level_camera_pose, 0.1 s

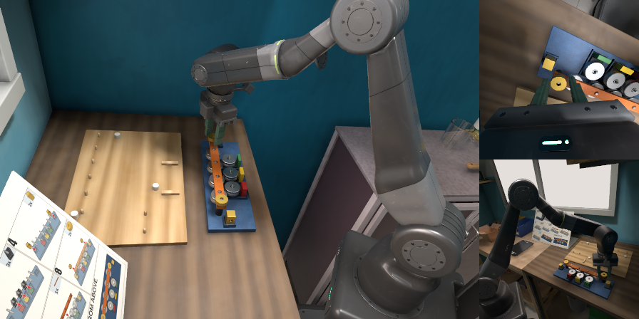R 24 585 778, 0 100 0, 58 0 -81, 38. Base. Camera 1509, 11 64 76, 99 -17 0
R506646444500600500558500419038 B500500500

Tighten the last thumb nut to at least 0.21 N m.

R506647444500600500589500454038
